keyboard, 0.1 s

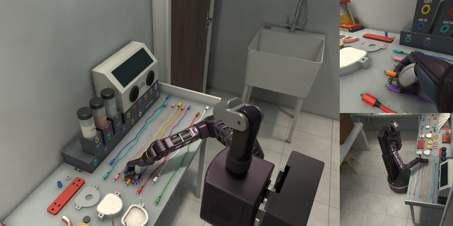R -172 1001 792, -26 80 -54, -90 -1 43, 9, tips 14 24 104, 13 54 105, 5 37 63, -9 34 55, -18 33 50. Base. Camera 1012, 0 62 79, 100 0 0

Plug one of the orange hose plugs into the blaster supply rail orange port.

> x7 thumb 1 1 0 index 0 -1 0
